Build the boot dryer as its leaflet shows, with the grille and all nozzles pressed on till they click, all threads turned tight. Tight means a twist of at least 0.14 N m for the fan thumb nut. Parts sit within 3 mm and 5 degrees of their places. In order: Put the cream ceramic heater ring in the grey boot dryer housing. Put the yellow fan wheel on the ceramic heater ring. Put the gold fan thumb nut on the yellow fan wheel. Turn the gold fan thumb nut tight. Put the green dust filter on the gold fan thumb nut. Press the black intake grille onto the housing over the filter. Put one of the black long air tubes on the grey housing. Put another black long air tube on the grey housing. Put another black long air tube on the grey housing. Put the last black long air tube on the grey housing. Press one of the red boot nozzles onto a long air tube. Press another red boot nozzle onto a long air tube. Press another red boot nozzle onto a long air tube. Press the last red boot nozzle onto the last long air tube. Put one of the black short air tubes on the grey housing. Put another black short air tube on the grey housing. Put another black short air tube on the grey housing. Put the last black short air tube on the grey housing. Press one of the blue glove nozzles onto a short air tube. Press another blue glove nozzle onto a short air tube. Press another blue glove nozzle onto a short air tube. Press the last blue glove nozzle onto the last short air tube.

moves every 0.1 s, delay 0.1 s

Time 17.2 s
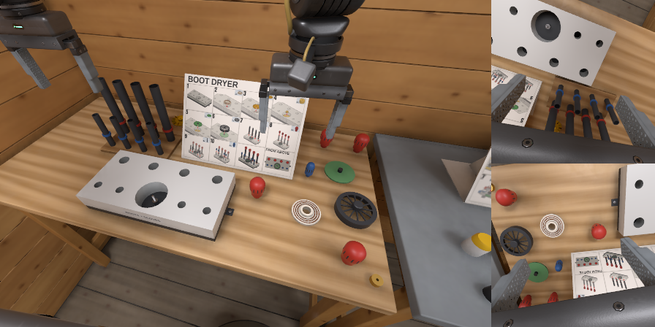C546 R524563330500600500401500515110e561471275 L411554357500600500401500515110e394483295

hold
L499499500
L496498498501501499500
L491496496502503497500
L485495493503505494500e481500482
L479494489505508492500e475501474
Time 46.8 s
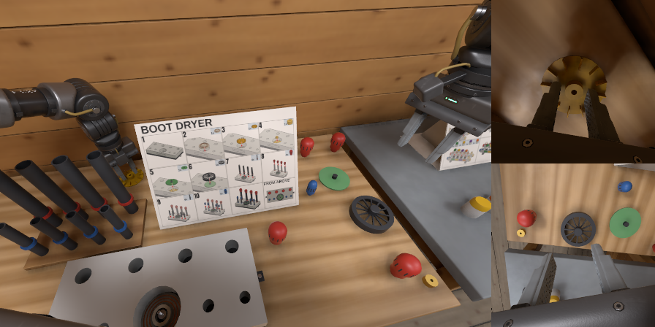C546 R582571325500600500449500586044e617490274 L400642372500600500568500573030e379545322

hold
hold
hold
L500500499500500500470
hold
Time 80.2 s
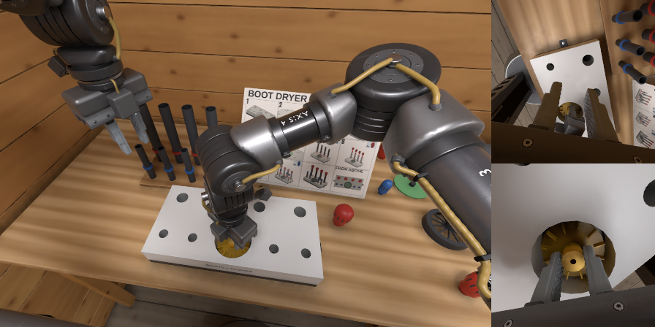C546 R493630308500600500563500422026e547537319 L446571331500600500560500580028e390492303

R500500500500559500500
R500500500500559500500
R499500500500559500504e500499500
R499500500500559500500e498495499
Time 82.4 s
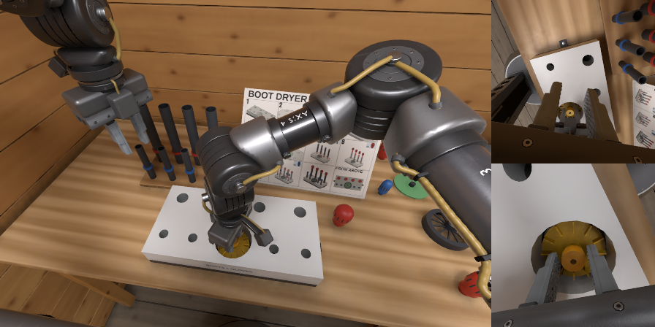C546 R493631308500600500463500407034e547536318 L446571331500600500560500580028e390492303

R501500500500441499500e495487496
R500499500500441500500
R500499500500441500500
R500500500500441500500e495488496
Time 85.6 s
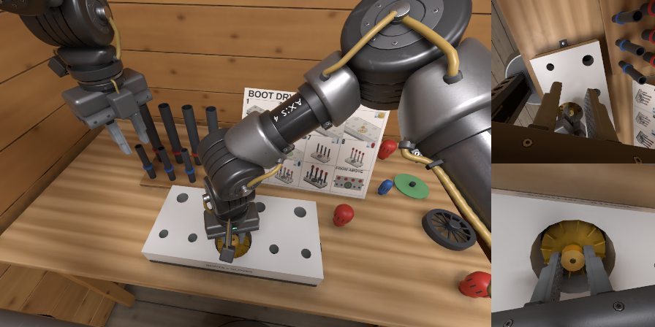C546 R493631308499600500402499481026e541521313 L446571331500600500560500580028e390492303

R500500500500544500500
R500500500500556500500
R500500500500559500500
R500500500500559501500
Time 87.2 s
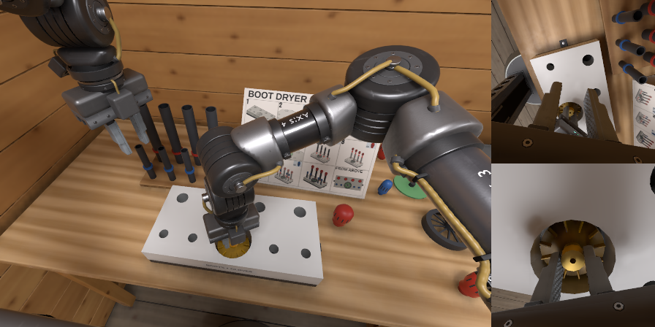C546 R493631308500600500594500535026e548538319 L446571331500600500560500580028e390492304

R500500501500559500500e502503501
R500500501500559500500e498498499
R500500501500559500500
R501500501500559500500e500501500
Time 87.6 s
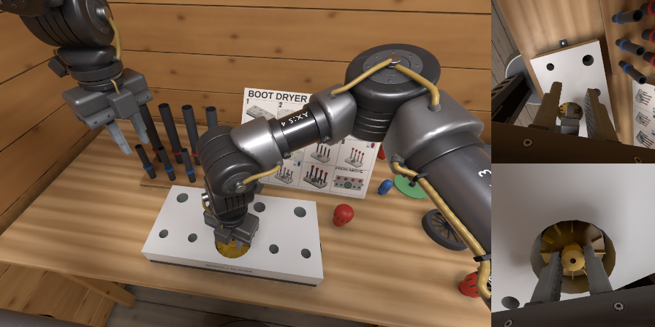C546 R492631308500600500584500446026e547537319 L446571331500600500560500580028e390492303

R501500501500559500500e499496499
R501500501500559500500
R501500501500559500500e502503501
R501500501500559500500e498498499
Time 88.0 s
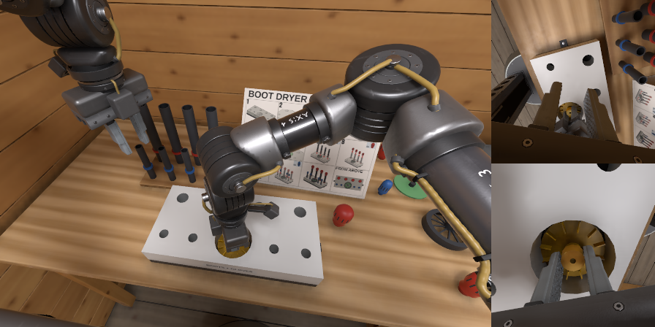C546 R493631308500600500516500401026e548537319 L446571331500600500560500580028e391492304

R501500500500559500500e498496499
R501500500500558500500
R501500500500555500500
R501500500500536500500
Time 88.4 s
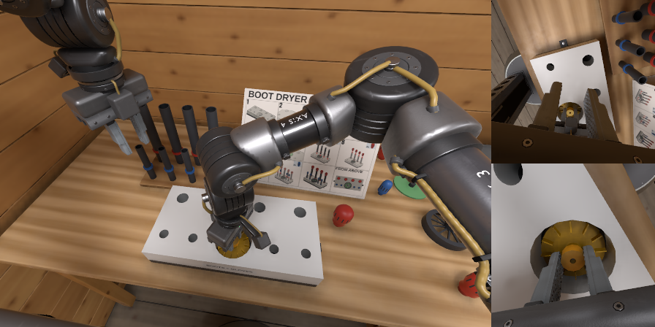C546 R493631308500600500439500421026e548538319 L446571331500600500560500580028e391492303

R501500500500514500500
hold
hold
R501500500500500500500
R501500500500500500510
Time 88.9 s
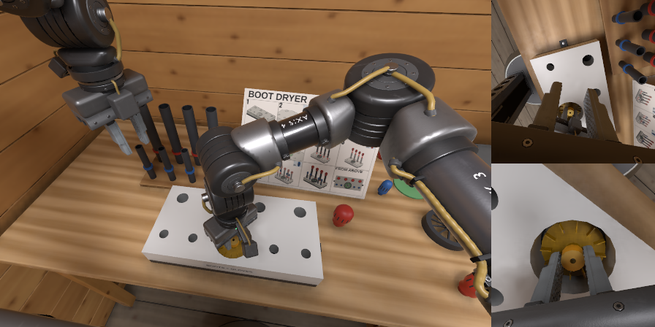C546 R493631308500600500423500436026e548540319 L446571331500600500560500580028e391493304

R501500500500500500507
hold
hold
R500499499500488500500
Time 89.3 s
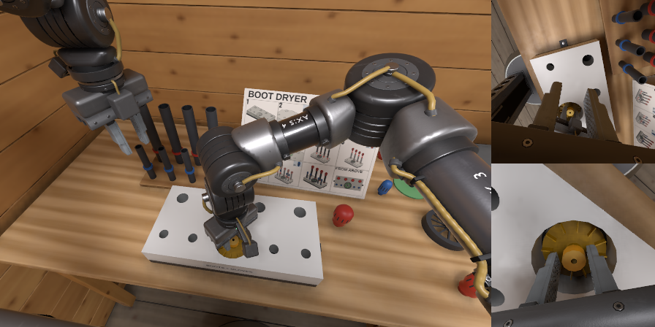C546 R493631308500600500423500436033e548540319 L446571331500600500560500580028e390493303

R500499499500466500500e498491498
R500500500500448500500
R499500500500442500500
R500500500500441500500e496489497
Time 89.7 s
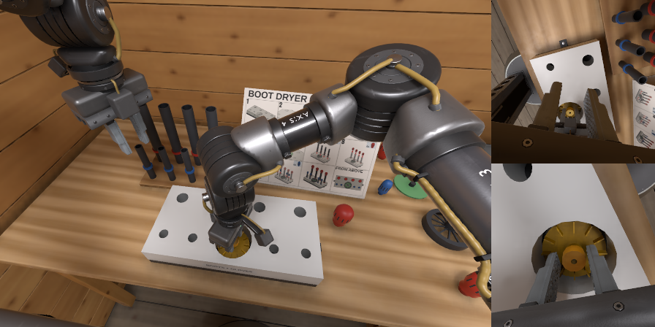C546 R493631308500600500464500407033e548537319 L446571331500600500560500580028e390492303

R500499500500441500500
R500499500500441500500
R500500499500441500500e495487496
R500500500500442500500
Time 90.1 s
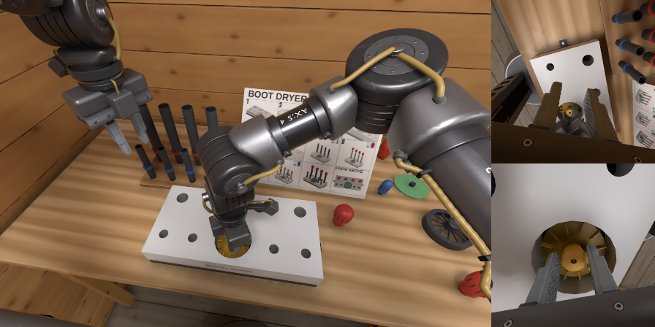C546 R493631308500600500544500410033e546533318 L446571331500600500560500580028e390492303

R501500500501441500500
R500500500501441500500
R500500500500441500500e494487495
R500499500500441500500
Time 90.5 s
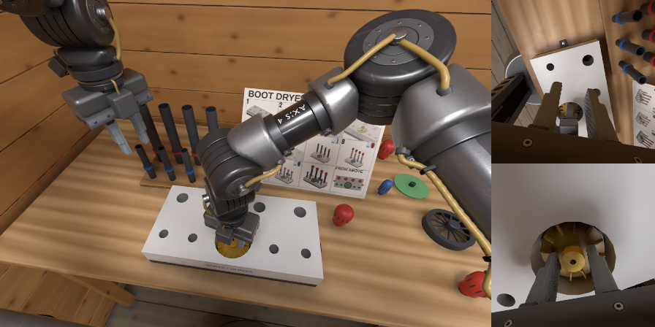C546 R493631308500600500596500471033e544528316 L446571331500600500560500580028e390492303

R500499500500441500500
R500500499500441500500
R500500500500442500500e499498499
R501500500500441500500
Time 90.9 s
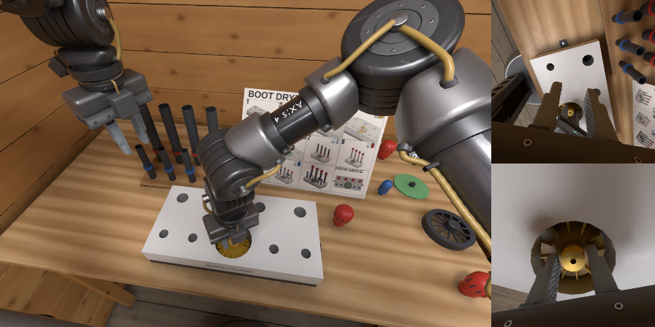C546 R493631308500600500591500542033e542524314 L446571331500600500560500580028e390492303

R500500500500441500500e500500500
R500500500501440500500e501502501
R499500500500441500500
R501500500500441500500e502501501
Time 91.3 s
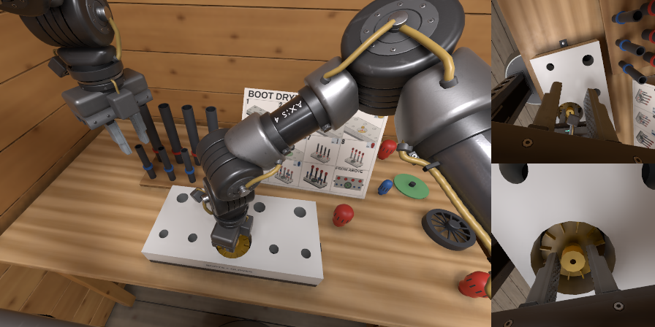C546 R493631308500600500520500598033e542524314 L446571331500600500560500580028e390492303

R501500500500442500500
R500500500500441500500e499498499
R500499500500441500500e501503501
R499499499500441500500
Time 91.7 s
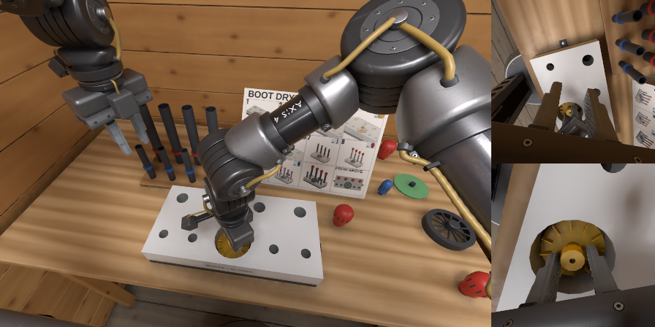C546 R493631308500600500451500587033e541523314 L446571331500600500560500580028e390492303

R500500500500442500500
R501500500501441500500
R500500500500441500500
R500500500500453500500
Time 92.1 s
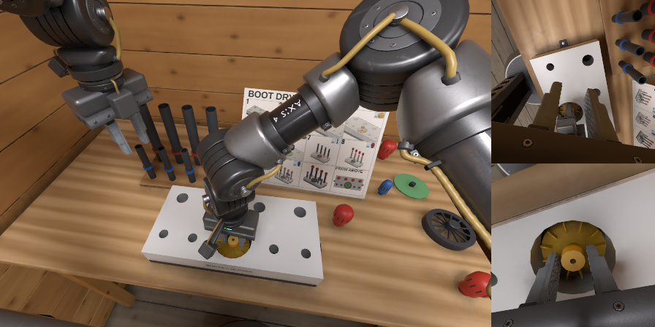C546 R493631308500600501401499513033e541522313 L446571331500600500560500580028e390492303

R500500500500475500500
hold
hold
R501500500500500500493
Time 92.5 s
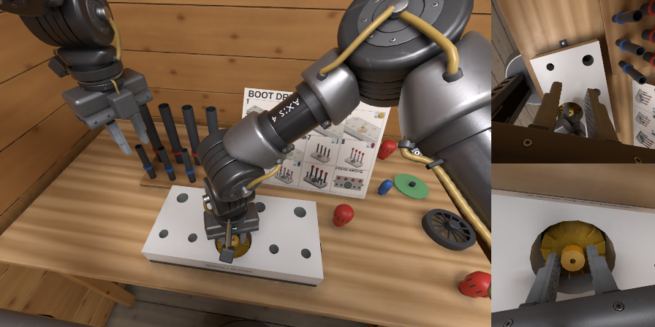C546 R493631308499600500402500481033e539520312 L446571331500600500560500580028e390492303

hold
R500500500500500500493
hold
R500500500500500500493
hold
R500500500500513500500
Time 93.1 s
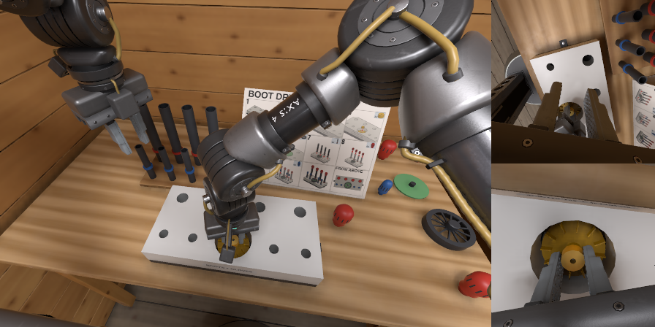C546 R493631308499600500402500480026e539520312 L446571331500600500560500580028e390492303

R500500500500535500500
R500500500500551500500
R500500500500558500500
R500500500500559500500e506509505
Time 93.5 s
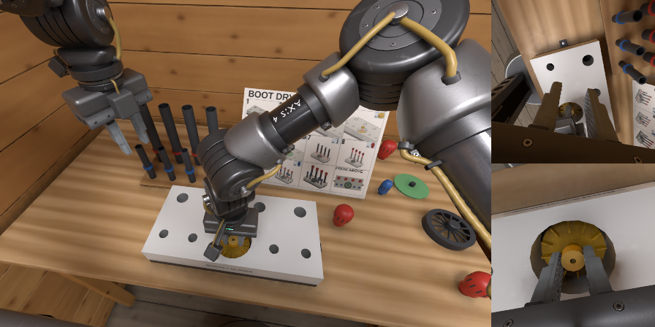C546 R493631308500600501402500521026e541522313 L446571331500600500560500580028e390492303

R500500500500559500500
R500500500500559500500
R500500500500559501500
R500500500500559501500
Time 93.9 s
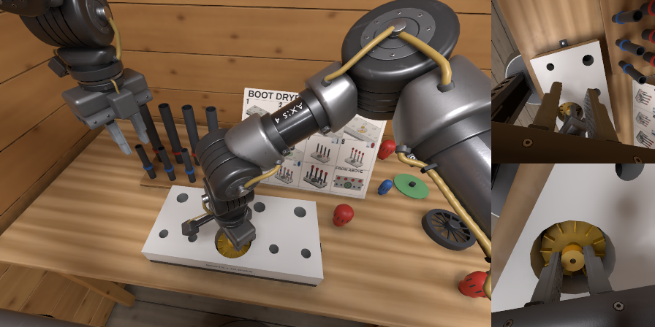C546 R493631308500600501440500580026e543526315 L446571331500600500560500580028e390492303

R500500500500558501500
R500500500500558500500e503509503
R500500500500558500500
R500500500500559500500
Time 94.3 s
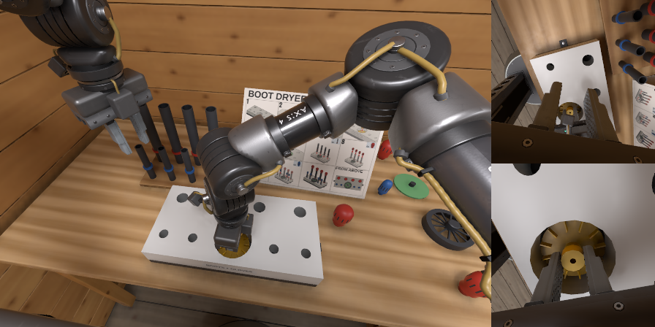C546 R493631308500600500529500596026e545531317 L446571331500600500560500580028e390492303

R500500501500560500500
R500500501500559501500
R500500501500559501500
R500500501500558500500e503507502
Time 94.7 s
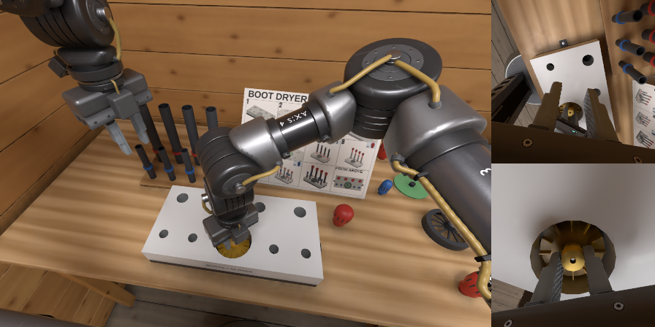C546 R493631308500600500590500544026e547536318 L446571331500600500560500580028e390492304

R500500501500559500500e498496499
R500500501500559500500
R500500501500559500500e502503501
R500500501500560500500e501498500
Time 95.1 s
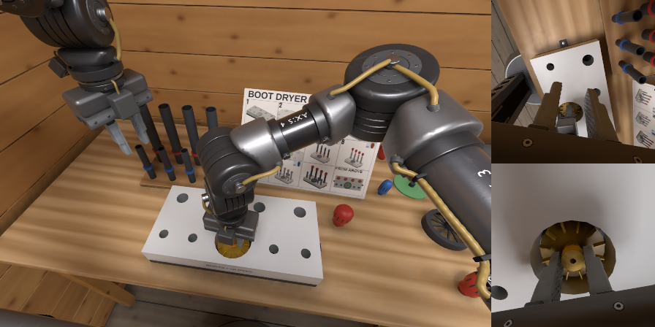C546 R493631308500600500593500464026e547538319 L446571331500600501560500580028e390493304

R501500501500558500500e499496499
R501500501500559500500
R501500501500558500500e498499499
R501500501500559500500e499495499
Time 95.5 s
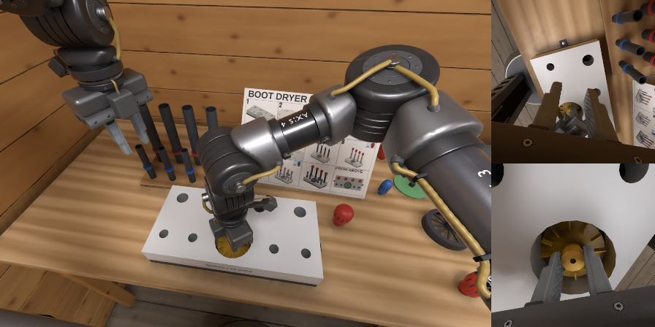C546 R493631308500600500537500407026e548538319 L446571331500600501560500580028e391492304

R501500500500559500500
R501500500500559500500
R501500500500559500500e500500500
R501500500500547500500e497492498
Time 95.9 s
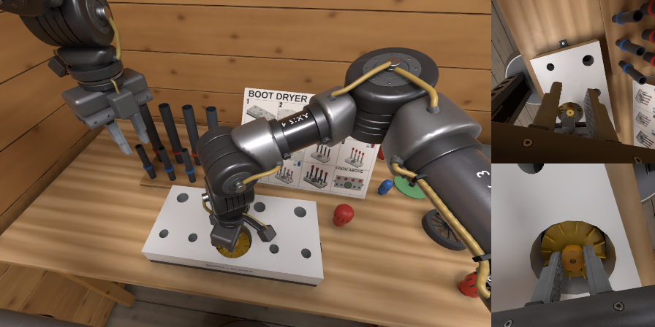C546 R493631308500600500456500410026e548539319 L446571331500600500560500580028e391492303

R501500500500524500500
hold
hold
hold
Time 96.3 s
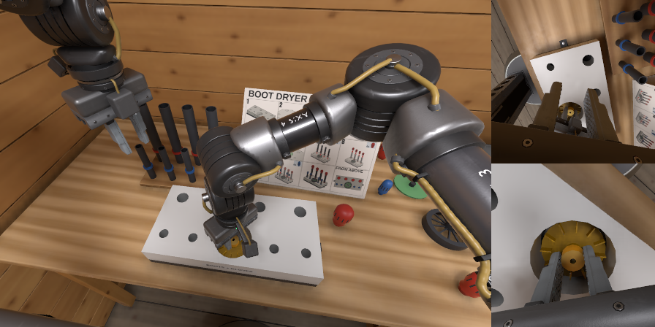C546 R493631308500600500423500436026e548537319 L446571331500600501560500580028e391492304

R501500500500500500510
R501500500500500500507
hold
hold
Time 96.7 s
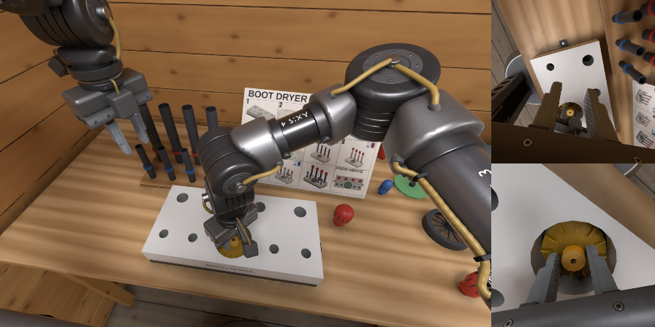C546 R493631308500600500423500436036e547537319 L446571331500600500560500580028e391492303

R500500500500496500500
R499500500500478500500
R499499499500458500500
R500499499500446500500e496488497
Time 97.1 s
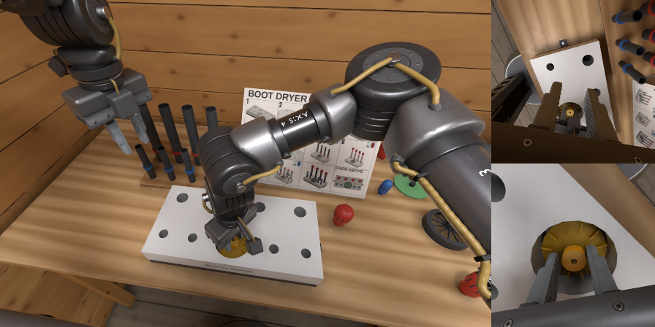C546 R493631308500600500437500423033e547537318 L446571331500600500560500580028e390492303

R500500500500444500500
R501500500500444500500
R500500500500445500500
R500500500500444500500e496487496
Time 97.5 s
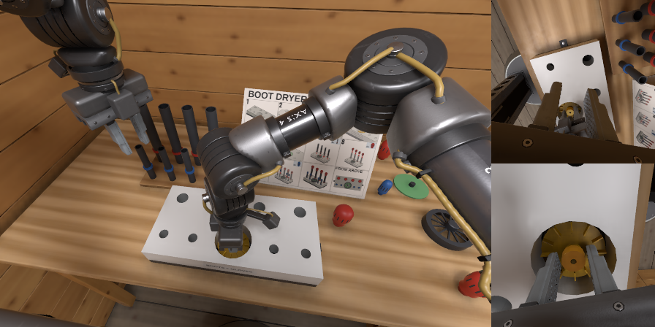C546 R493631308500600500509500400033e546533317 L446571331500600500560500580028e390492304

R500500500500444500500
R501499500501445500500
R500499500501445500500
R500500500500444500500e494488495
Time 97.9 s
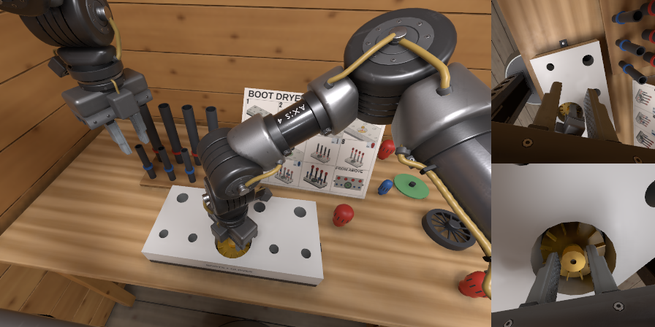C546 R493631308500600500577501436033e544528316 L446571331500600500560500580028e390492303

R500500500500444500500
R500500500500444500500
R500500499500444500500e499498499
R500500500500444500500
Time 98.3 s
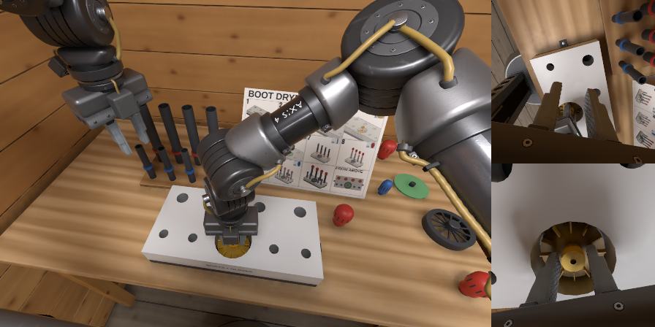C546 R493631308500600500600500509033e542524314 L446571331500600500560500580028e390492303

R500500500500444500500e500499500
R501499501501444500500e501502501
R500500500500444500500
R500500500500444500500
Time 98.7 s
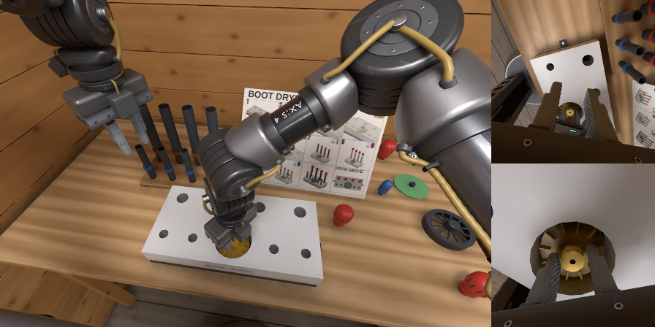C546 R493631308500600500564500577033e542524314 L446571331500600500560500580028e390492303

R500500500500444500500e500501500
R500499499500444500500
R500500500500444500500e503503502
R501500500500444500500e501502501
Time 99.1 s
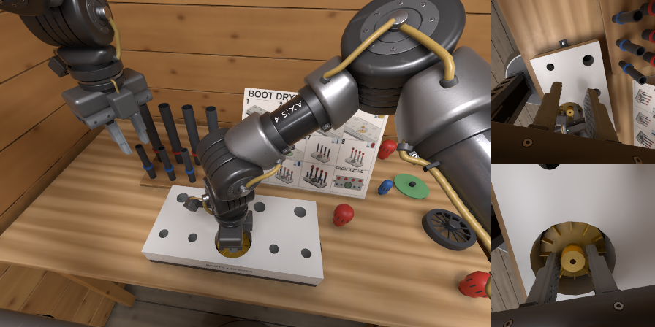C546 R493631308500600500490500600033e542523314 L446571331500600500560500580028e390492303

R500500500500448500500
R500500500500466500500
hold
R500500499500498500500
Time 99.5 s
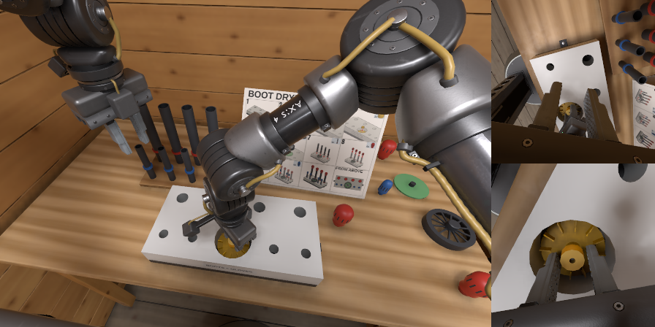C546 R493631308500600500436500577033e541523314 L446571331500600500560500580028e390492303

R500500500500500500493
hold
R500500500500501500493
R500499500500501500493
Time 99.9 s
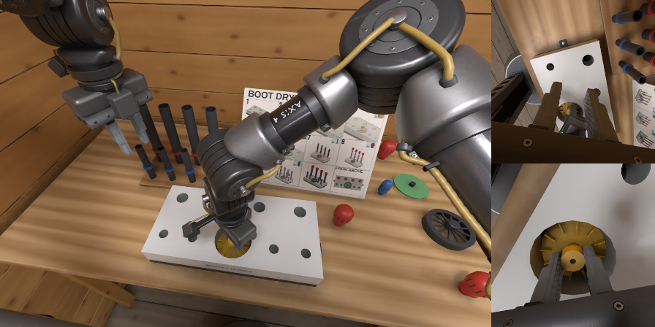C546 R493631308500600500436500577026e541523314 L446571331500600500560500580028e390492303

hold
R500499500500500500493
R500499500500503500504
R500499500500521500500
R500499500500542500500
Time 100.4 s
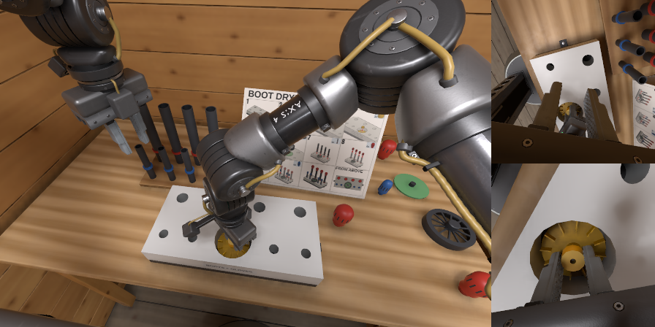C546 R493631308500600500437500578026e541523314 L446571331500600500560500580028e390492303

R500499500500553500500
R500499500500556500500
R500499500500556500500
R500499500500556500500
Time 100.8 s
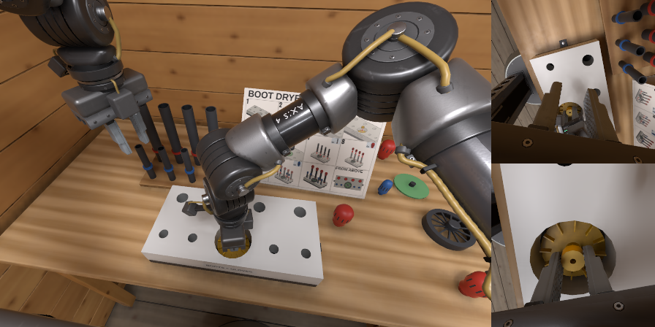C546 R493631308500600500498500600026e543527315 L446571331500600500560500580028e390492303

R500499500501556500500e504507503
R500499501501555500500
R500499501500555500500
R500499501500556500500
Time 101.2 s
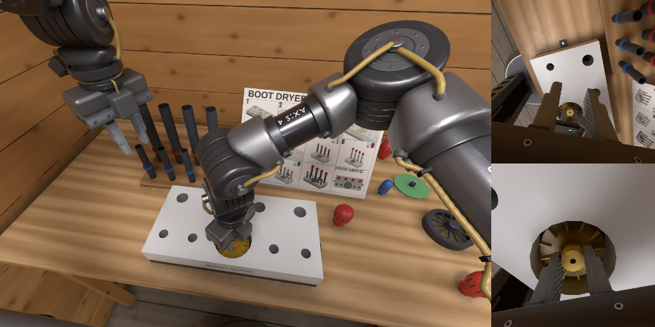C546 R493631308500600500570500572026e545531317 L446571331500600500560500580028e390492303

R500499501500556500500
R500499501500556500500
R500499501501556500500e502509502
R500499501501556500500
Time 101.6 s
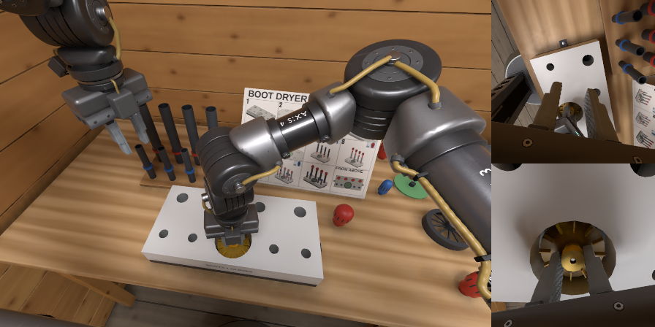C546 R493631308500600500600500502026e547537318 L446571331500600500560500580028e390492303

R500499501500556500500e499496499
R500500500500557500500
R500500499500556500504e500501500
R499500499500552501500e500502500
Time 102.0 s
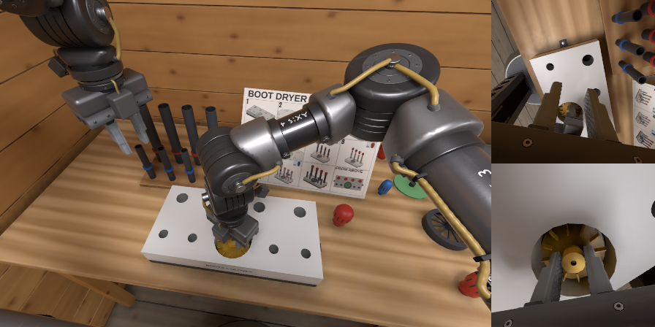C546 R493631308500600500572500431026e547537319 L446571331500600500560500580028e390492303

R500500500500534501504
R500500500500515500504
hold
hold
